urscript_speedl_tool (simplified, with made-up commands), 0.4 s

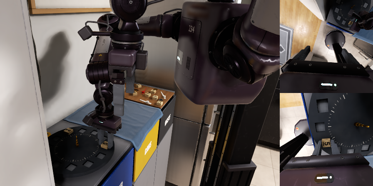R -105 504 654, 0 100 0, -90 0 43, 29. L -24 211 446, 0 100 0, 15 0 99, 110. Base. Camera 553, 2 40 91, 100 -5 0

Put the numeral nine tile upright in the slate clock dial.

right: speedl(in_tool([0.001, 0.000, -0.002, 0.00, 0.00, 0.00]), a=5)
right: rq_move(158)
left: speedl(in_tool([0.001, -0.001, 0.001, 0.00, 0.00, 0.00]), a=5)
left: rq_move(0)
set_base([0.000, 0.000, 0.000])
